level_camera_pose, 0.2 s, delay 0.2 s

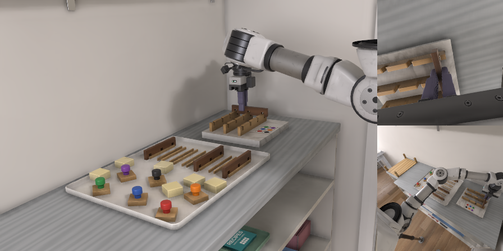R 178 368 1404, 1 100 0, 58 -1 81, 9. Base. Camera 435, -2 29 96, 100 6 0
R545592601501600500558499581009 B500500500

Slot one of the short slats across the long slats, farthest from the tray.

R545596601501600500558499581000
